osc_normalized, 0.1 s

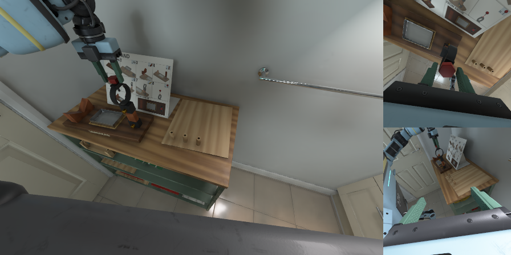R 328 -319 370, 36 82 -45, 90 -43 -6, 110. L 579 337 288, -1 0 -100, 5 -100 0, 46. Base. Camera 181 8 529, 64 7 -77, 11 -99 0

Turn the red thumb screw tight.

[0.000, 0.000, 0.000, 0.000, 0.000, 0.000, -1.00, 0.000, 0.000, 0.000, 0.005, -0.004, 0.344, 0.17, 0.000, 0.000, 0.000]
